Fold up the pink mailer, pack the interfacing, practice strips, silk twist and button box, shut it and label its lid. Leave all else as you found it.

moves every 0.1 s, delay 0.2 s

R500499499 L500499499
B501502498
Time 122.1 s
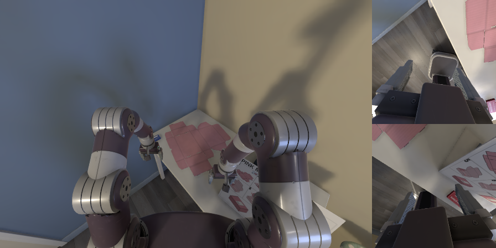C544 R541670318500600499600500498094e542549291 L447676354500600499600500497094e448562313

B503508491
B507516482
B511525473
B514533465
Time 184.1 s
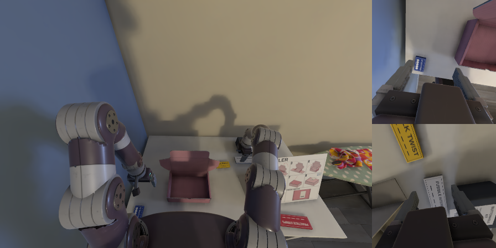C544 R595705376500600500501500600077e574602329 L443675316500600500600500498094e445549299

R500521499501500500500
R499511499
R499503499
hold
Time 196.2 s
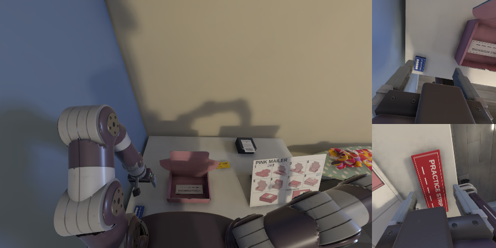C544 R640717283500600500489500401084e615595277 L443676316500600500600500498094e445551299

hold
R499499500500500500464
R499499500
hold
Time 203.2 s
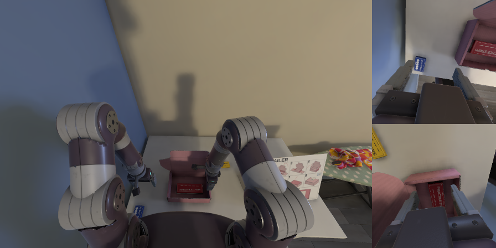C544 R532688325499600500502500400075e536564304 L443675316500600500600500498094e445550299

R558493518500498499500
R546495535
R533498549500498498500
R519499558500498498500
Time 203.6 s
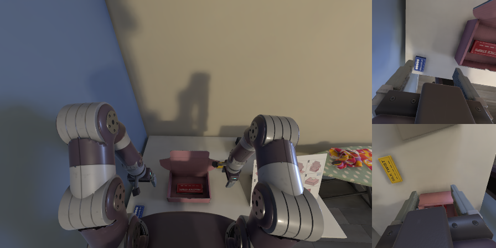C544 R557685329498600501504501400075e553563304 L443675316500600500600500498094e445550300

R507502560
R499513556501499499500
R495525548501498500500
R494534531501498500500
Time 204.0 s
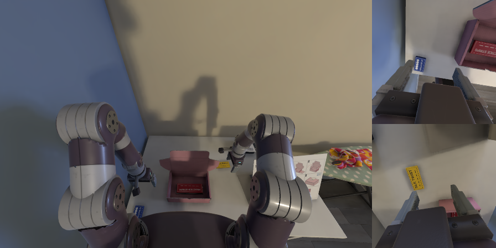C544 R567685351499600500506500400075e557570313 L443675316500600500600500498094e445550299

R494534514502498500500
R496522503
R498507500
hold
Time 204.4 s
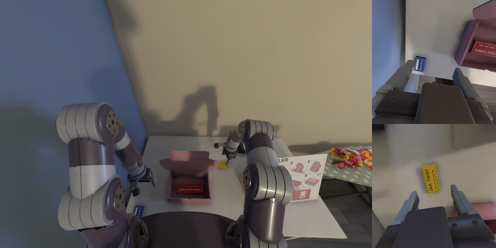C544 R565698365499600499509499400075e556585323 L443675316500600500600500498094e445549299

hold
hold
hold
hold
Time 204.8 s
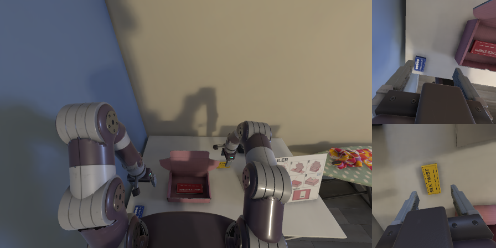C544 R564700366499600501509501400075e556587324 L443675316500600500600500498094e445549299

R499499500
hold
hold
hold
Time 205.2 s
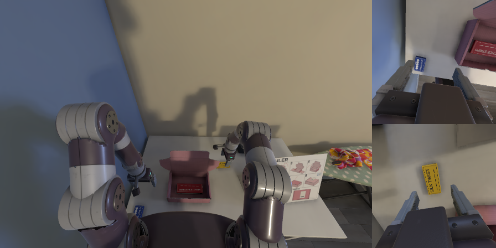C544 R564700366499600501509501400075e556587324 L443675316500600500600500498094e445549299

R499513501
R499526502499500499500
R499534501
R499533500
R499528499
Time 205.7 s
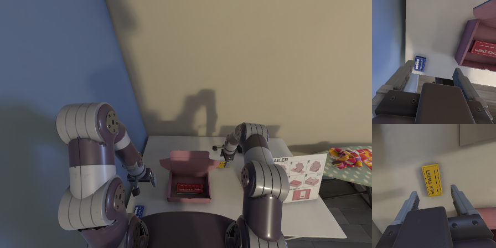C544 R564706367500600500509500400075e556592327 L443675316500600500600500498094e445550299

R500521499
R500511499
hold
hold
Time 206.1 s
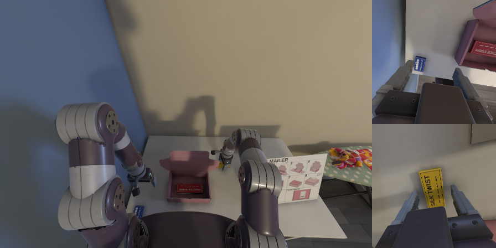C544 R564718367500600499509499400075e556602329 L443675316500600500600500498094e445549299

R500499499500500500464
hold
hold
hold
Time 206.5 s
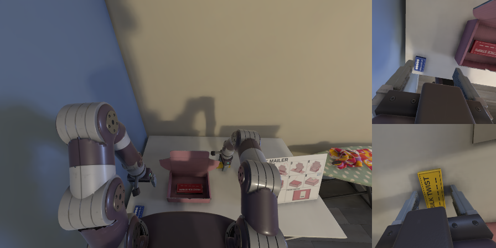C544 R564719367500600500509500400057e556603329 L443675316500600500600500498094e445549299

R500498499
R500492499500500500492
R500483499
R500470499
R499458499
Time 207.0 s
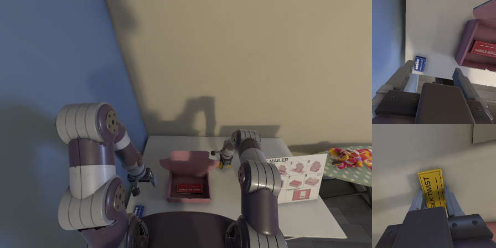C544 R564718367500600500509500400044e556602329 L443675316500600500600500498094e445549299

R499449499
R499449499
R500466499
R500487499
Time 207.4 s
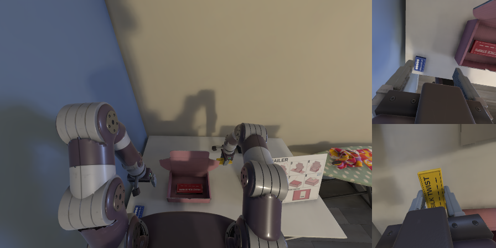C544 R564702367500600500509500400044e555589325 L443675316500600500600500498094e445550299

hold
hold
R501482505500501500500
R503467506501502500500
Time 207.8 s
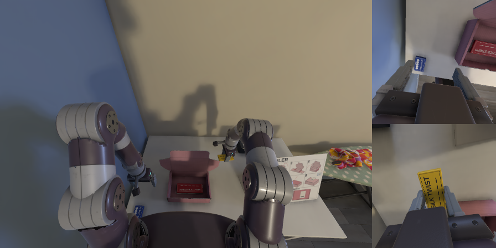C544 R564693367500600499509499400044e555583323 L443675316500600500600500498094e445550299

R504473485500502500500
R503490458500502500500
R502498442
R500499438499502500500
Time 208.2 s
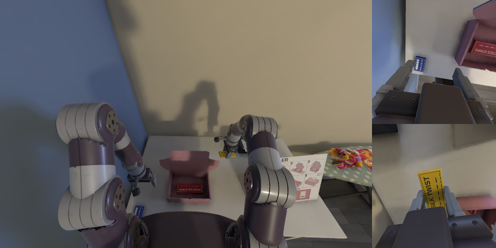C544 R565685366500600500507500400044e555576319 L443675316500600500600500498094e445550299

R496500437
R489500439499502500500
R473499450499502500500
R457499463499502500500
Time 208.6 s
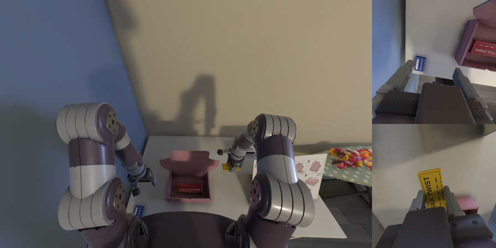C544 R564684342500600501505501400044e556566308 L443675316500600500600500498094e445550299

R445500479
R438500491499501501500
R435500496499502501500
R436503498500502502500
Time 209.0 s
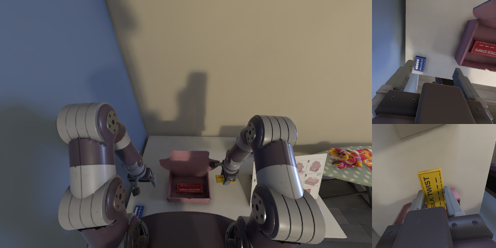C544 R548684327501600500502500400044e546561303 L443675316500600500600500498094e445550300

R442514498500502502500
R450527498
R466541499500501502500
R483549499501501502500
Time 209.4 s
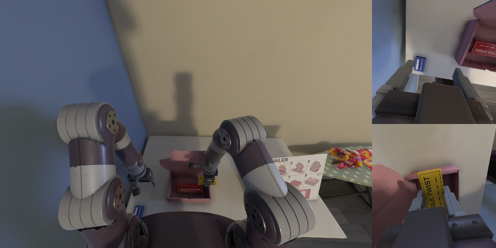C544 R523687326502600499499499400044e529564303 L443675316500600500600500498094e445550299

R494545499
R499535499
R500521499
R500512499
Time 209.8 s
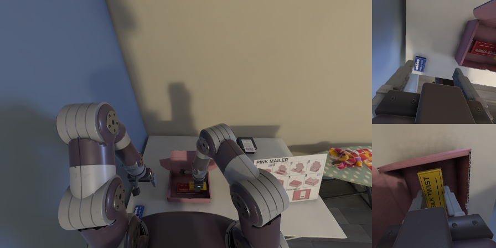C544 R514705325501600499498499400044e520580311 L443675316500600500600500498094e446550299

R500505499
R500501500500500500517
hold
hold
